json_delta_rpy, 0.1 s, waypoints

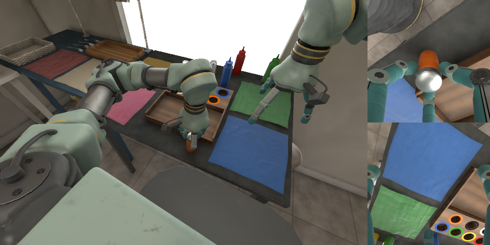R 484 -36 200, 0 0 -100, 0 100 0, 142, tips 0 -82 147, 71 41 147, -71 41 147. L 364 155 68, 0 0 -100, 0 100 0, 33, tips 0 25 146, 22 -13 146, -20 -11 147. Base. Head 29 50. Camera 93 38 507, 56 31 -77, 48 -88 0

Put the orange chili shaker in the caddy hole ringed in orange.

{"right": {"position": {"x": -0.4, "y": 0.4, "z": 0.2}, "rotation": {"roll": 0.0, "pitch": -0.1, "yaw": 0.0}}, "left": {"position": {"x": -0.2, "y": -0.2, "z": -0.5}, "grip": 0.12, "thumb": {"thumb_x": 0.0, "thumb_y": -12.4, "thumb_z": -5.5}, "index": {"index_x": -16.3, "index_y": 9.3, "index_z": -8.4}, "middle": {"middle_x": 16.9, "middle_y": 9.2, "middle_z": -8.6}}}
